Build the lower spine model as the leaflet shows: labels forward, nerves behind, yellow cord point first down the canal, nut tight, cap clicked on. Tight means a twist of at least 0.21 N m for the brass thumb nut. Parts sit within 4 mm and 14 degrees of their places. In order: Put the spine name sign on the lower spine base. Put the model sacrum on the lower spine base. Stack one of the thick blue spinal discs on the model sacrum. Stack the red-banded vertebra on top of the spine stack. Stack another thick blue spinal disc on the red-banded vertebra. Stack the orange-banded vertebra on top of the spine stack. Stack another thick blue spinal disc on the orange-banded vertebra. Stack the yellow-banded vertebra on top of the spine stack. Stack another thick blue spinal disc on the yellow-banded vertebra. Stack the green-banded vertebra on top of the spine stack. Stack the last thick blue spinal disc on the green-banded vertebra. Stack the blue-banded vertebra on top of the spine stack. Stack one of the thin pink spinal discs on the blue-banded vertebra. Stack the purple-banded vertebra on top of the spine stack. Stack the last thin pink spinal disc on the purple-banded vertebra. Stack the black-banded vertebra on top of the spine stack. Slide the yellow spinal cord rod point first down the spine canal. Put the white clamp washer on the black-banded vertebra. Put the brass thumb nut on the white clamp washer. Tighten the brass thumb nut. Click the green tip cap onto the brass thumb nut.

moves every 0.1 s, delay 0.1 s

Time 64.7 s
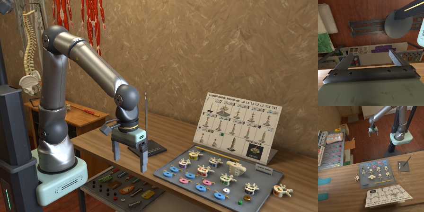C519 R474626461500600500422500562110e409530512

hold
R503500502
R509500505501500499500
R520499510503500497500
R531498516505500496496
R540498522507500495500
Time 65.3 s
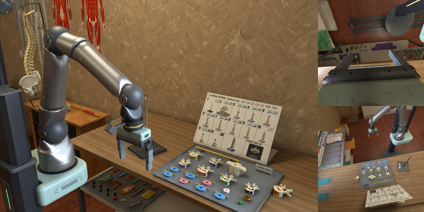C519 R481625465503600503422500562108e411530512

R545498524507500494500
R546498525507500494500
R547498526508500494496
R547497526508500494500
R547497525507500494500
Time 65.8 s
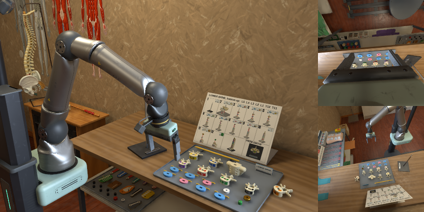C519 R506624478513598517422499562102e422534508

R547497525507500493500
R548497525508500493496
R547497525508500494500
R547498525507500494500
R545497524507500493500
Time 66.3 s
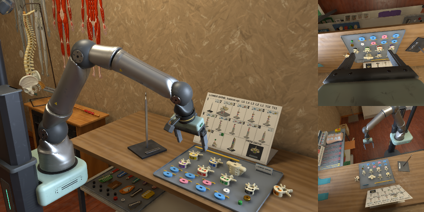C519 R532623492523592530422499562098e436541505

R541497522507500494500
R532498517505500495500
R521499511503500497497
R511499505502501498500
hold
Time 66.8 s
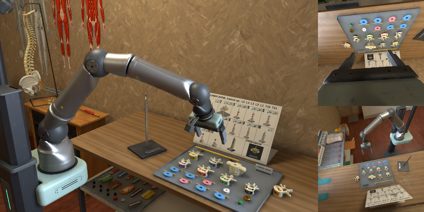C519 R550621502531587539422500562095e447549503

hold
R500499500
hold
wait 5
B500498496
B500492484
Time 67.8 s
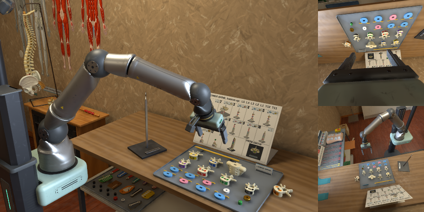C519 R550621502531587539422500563095e447549502

B500483467
B501476452
B502470441
B502468436
B504468436
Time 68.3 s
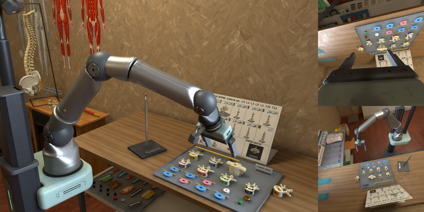C519 R554621473536587534431500573095e452549488

B506471441
B506476451
B505484465
B503492483
hold
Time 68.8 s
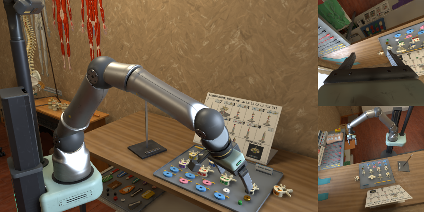C519 R554621431542587526448500585095e457549467

hold
hold
hold
R501500501
R503502505
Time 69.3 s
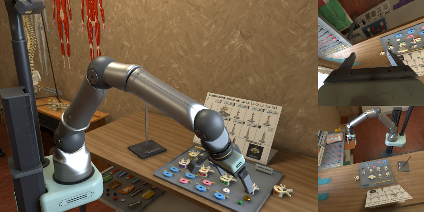C519 R554621430543587526448500586095e458549467

R507504512501499499500
R513508523501498498500
R519511532501497497500
R523513539502496497500
R525515542503496497500
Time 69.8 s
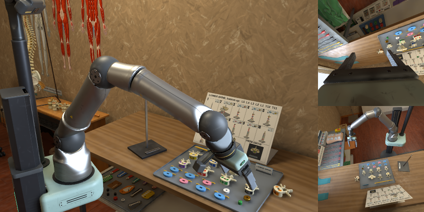C519 R560624440544585528446500584095e460549468

R526515543502496497500
R525515544502496497500
R525515544503497496500
R526515543503497496500
R526514543502496496500
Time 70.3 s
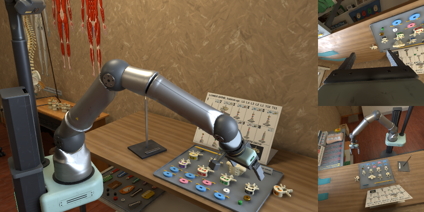C519 R574633464547581536440500580095e467553472

R525514544502496497500
R525514544503496497500
R525515543503496497500
R526515543503496496500
R525515544503496496500
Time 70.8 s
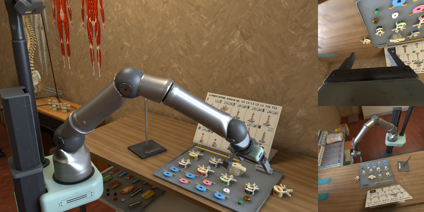C519 R588641488548576543434500575095e478560476

R525515543503497497500
R526514543503497497500
R526514544503496497500
R525515544503496497500
R525515543503497497500
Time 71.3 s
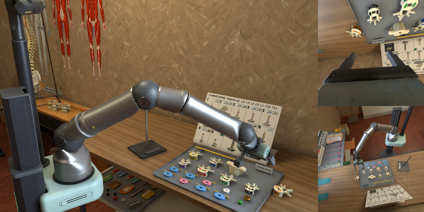C519 R602649512549571551428499570095e490573483

R525514543503497497500
R525514543503496496500
R525515543503496496500
R523514540503497497500
R520512536503497498500
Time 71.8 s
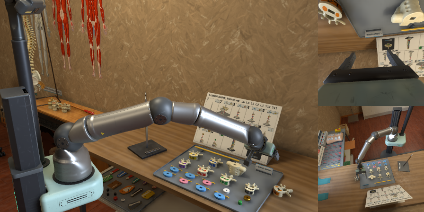C519 R616657536549565559423500564095e502592494

R515508526502498498500
R509506516
R504501506
R502501502
hold
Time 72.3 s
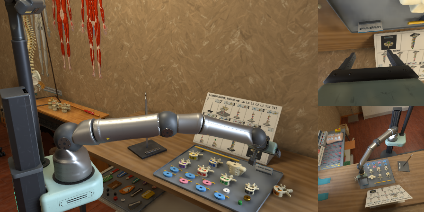C519 R623662548548562562421500562095e506607504

R500500500
hold
hold
hold
hold
R499505500
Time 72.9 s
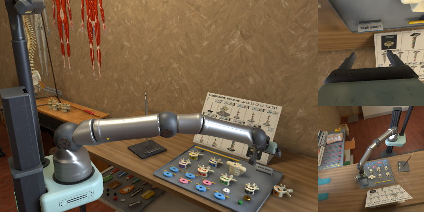C519 R623661548549562562421500562095e506608504

R499512500
R498522499
R497529499
R498532499501501500500
R499531500
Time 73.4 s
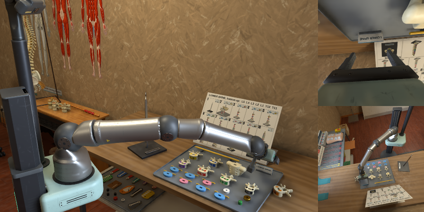C519 R622674548549561562422500562095e507613503

R499524500
R499515500
R500507500
hold
hold
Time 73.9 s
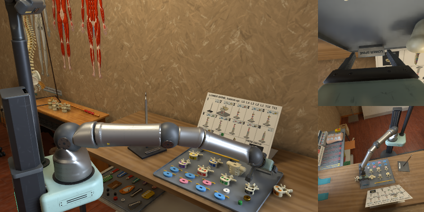C519 R622681548549561562422499563095e507618503

hold
hold
R500500500500500500478
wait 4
R500500500500500500492
hold
hold
R500494500
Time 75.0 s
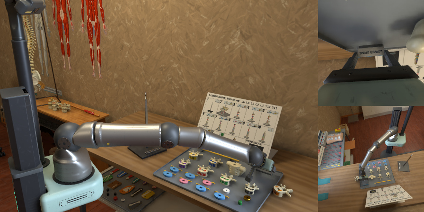C519 R622681548549561562422499563079e507618503

R500486500
R499475500
R496468501499499500500
R487467505499496500500
R476473509500493500500
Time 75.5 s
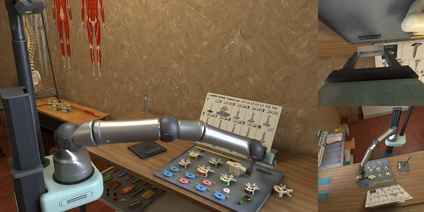C519 R621671548549561562422500562079e506609502

R463483514501489500500
R453492518500486500500e488464484
R449497520500485500500e488469486
R448498520500485501500
R448498519500485501500
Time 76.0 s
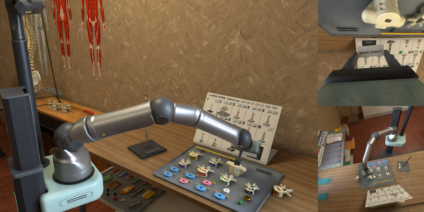C519 R600663557536561570411501545079e500589493

R448499520500485500500
R449499520500484500500
R449499519500484501500
R448498519500485501500
R448498519500485500500
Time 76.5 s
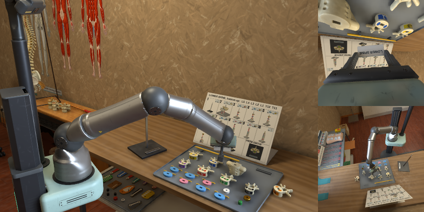C519 R572662567515561577402500518079e494578488

R449498518500485500500
R449499518500485501500
R448498519500485501500
R448499518500485500500
R449498518500485500500
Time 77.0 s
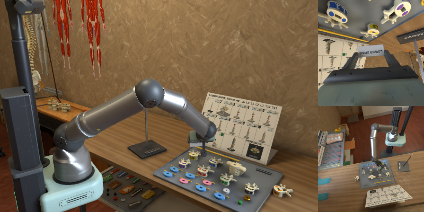C519 R543661577493562578400500491079e490571487

R449498518500485501500e495490509
R449498518500485501500e495490511
R449498517500485500500
R450498516500485500500
R450498517500486500500
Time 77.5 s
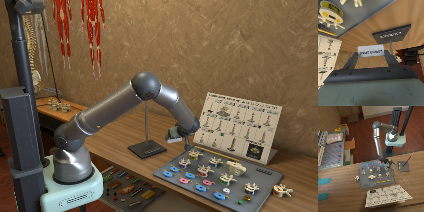C519 R515660587471562573407500463079e487566491

R453498516500487500500
R458498513500488501500
R470499509500491501500
R482499506500494500500
R491500503
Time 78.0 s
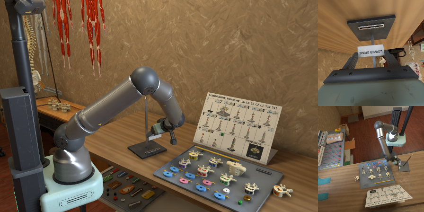C519 R491659595454561564418500442079e486563498

R498500501
hold
hold
hold
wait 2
R500505500
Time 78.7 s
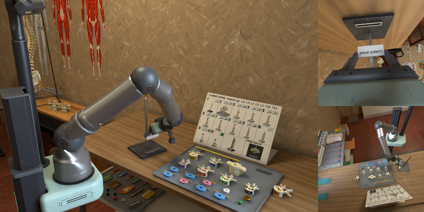C519 R489659596453561564419500441079e486563498

R500512500
R500519500500501500500
R500524500
R500526501
R500524501
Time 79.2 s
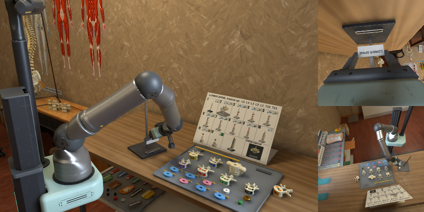C519 R489667596454561564419500442079e490568498

R500519500
R500514500
R500511500
R500509500
R500507500e502503503
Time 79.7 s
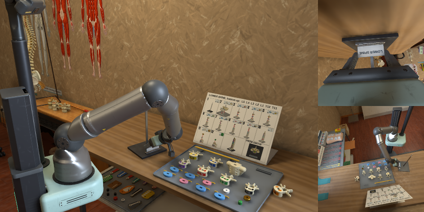C519 R489677596454561564419500442079e495576499

R500506500
hold
hold
R500501500500500500517
hold
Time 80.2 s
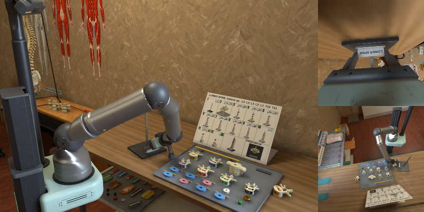C519 R489679596454561564419500442079e496577499

hold
hold
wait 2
R503496496
R507491491
R512485483
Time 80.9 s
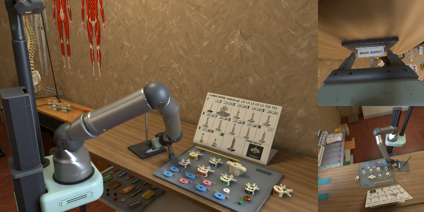C519 R490679595454561564419500442096e496577499

R518480476
R522478473500502499500
R526480475500505499500
R532485478499510500500
R537491481498514500503
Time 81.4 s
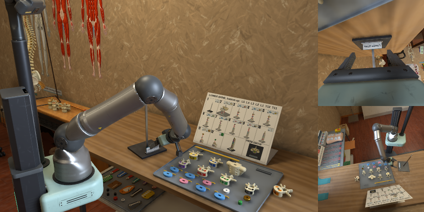C519 R500668583457562566417501445096e489569490

R539495484498517499500
R538498487498518499500
R538498487497517499500
R539498486497517499503e495493499
R538497486498518499500
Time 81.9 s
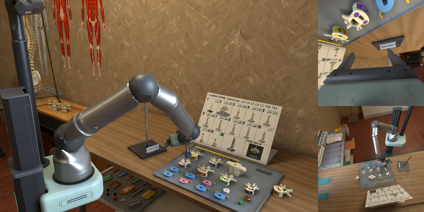C519 R523665573482566573403500476102e485565485

R538498486498518499500
R538498486497518500500
R538497486497518500500
R538497485497517500500
R538498485497517500504
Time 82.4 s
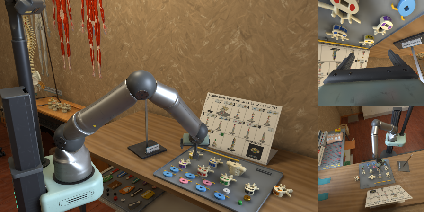C519 R542664566505569572400500507102e484564485

R538498485498518500500
R537497485498518500500
R537498484497518501500
R537498484497518501500
R537497484498518501500
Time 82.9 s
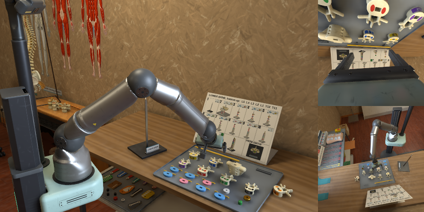C519 R563663558527573563408500539106e485563489

R537497484498517501504
R536497485497517501500
R534498485498517501500
R526498488499513501500
R517499492499508500500
